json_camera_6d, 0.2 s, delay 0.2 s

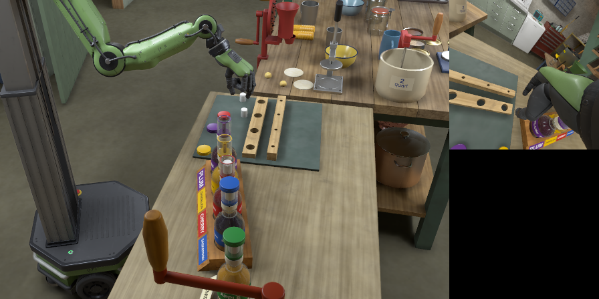R 47 -172 1463, 1 81 59, 89 26 -37, 20, tips 15 22 124, 15 72 125, 6 43 74, -10 40 66. Base. Camera 941, -1 -81 -59
{"arm": {"position": [0.047, -0.172, 1.463], "rotation": [0.452, -0.527, 0.719, 0.892, 0.263, -0.368], "gripper": 0.020, "thumb": [0.015, 0.022, 0.124], "index": [0.015, 0.072, 0.125], "middle": [0.006, 0.043, 0.074], "ring": [-0.010, 0.040, 0.066]}, "base": [0.000, 0.000, 0.000]}

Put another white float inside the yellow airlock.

{"arm": {"position": [0.058, -0.181, 1.561], "rotation": [0.169, -0.587, 0.792, 0.986, 0.099, -0.138], "gripper": 0.020, "thumb": [0.015, 0.022, 0.124], "index": [0.015, 0.072, 0.125], "middle": [0.006, 0.043, 0.074], "ring": [-0.010, 0.040, 0.065]}, "base": [0.000, 0.000, 0.000]}
